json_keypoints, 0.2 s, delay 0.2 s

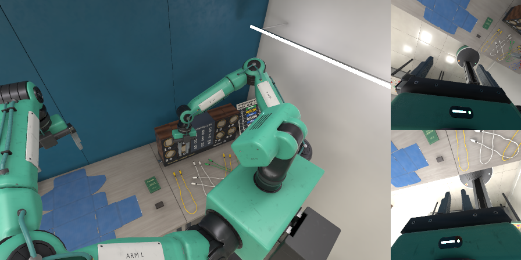R 501 -62 441, -15 22 -96, -42 -90 -14, 26. L 528 398 780, 0 0 -100, 0 -100 0, 110. Base. Camera -34 391 1283, 50 -50 -70, -70 -71 1
{"right": {"points": [519.6, -89.1, 556.9, 511.1, -41.4, 444.8, 491.8, -83.0, 438.1]}, "left": {"points": [528.7, 398.5, 899.6, 528.4, 333.3, 779.7, 528.4, 463.3, 779.4]}, "base": [0.0, 0.0, 0.000]}

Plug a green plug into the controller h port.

{"right": {"points": [533.6, -134.2, 506.9, 527.7, -62.2, 408.4, 490.9, -89.5, 401.5]}, "left": {"points": [528.4, 398.5, 899.7, 528.3, 333.4, 779.8, 528.3, 463.4, 779.7]}}
